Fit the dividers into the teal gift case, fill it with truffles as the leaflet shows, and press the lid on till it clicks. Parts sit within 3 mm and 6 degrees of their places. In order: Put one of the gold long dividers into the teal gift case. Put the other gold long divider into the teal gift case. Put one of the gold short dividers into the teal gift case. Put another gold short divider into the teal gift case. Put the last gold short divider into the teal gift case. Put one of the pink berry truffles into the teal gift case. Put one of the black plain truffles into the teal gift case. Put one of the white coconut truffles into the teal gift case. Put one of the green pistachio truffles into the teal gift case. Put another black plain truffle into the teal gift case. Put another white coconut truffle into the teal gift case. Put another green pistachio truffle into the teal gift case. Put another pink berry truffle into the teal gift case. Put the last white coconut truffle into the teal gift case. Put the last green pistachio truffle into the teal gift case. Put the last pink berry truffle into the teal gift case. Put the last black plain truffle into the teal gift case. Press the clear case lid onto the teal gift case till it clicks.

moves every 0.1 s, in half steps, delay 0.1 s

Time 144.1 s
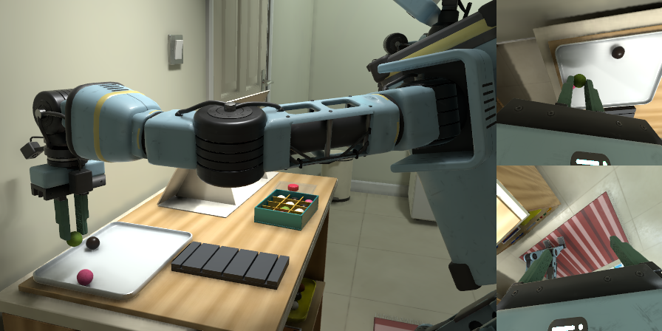C516 R614557620500600500562500578110e686522601 L425585430499600500560500580021e492536396

L583498563501494498500e517496468
L586500565501494498500e509494480
L587500568501494498500e505494489
L587502568499494497500e502502497
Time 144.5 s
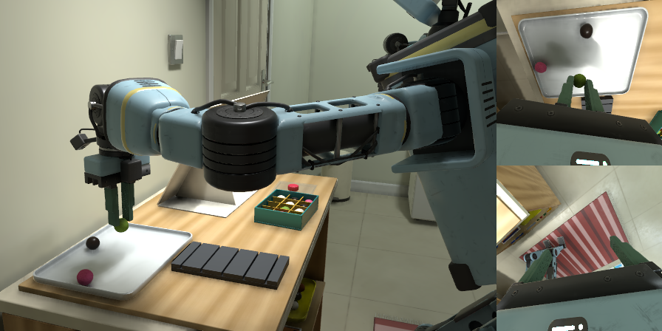C516 R614557620500600500562500578110e686522601 L442585443499600500556501583021e496535389

L584500569501494498500
L586502570501494498500
L586500570501494498500
L584500569501494498500
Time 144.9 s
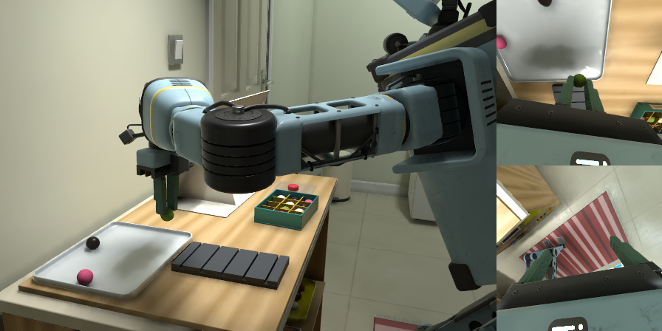C516 R614557620500600500562500578110e686522601 L461584458499600500552501585021e496536390

L583500570501494498500
L583500570501494498500e482504541
L582502572501496498500
L579500573500496500500
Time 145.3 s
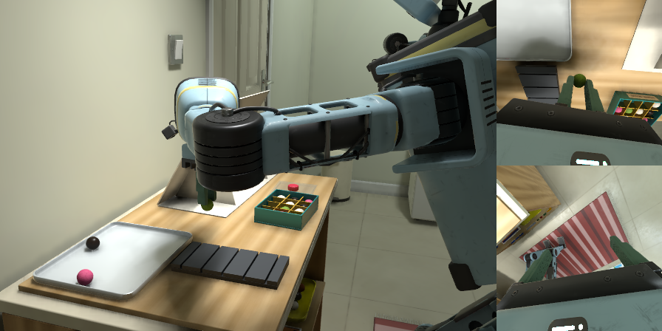C516 R614557620500600500562500578110e686522601 L479584474500600500548500588021e492538397

L579500573500494500500
L578500574501494498500
L577500576501494498500
L574500576501494498500e488510589
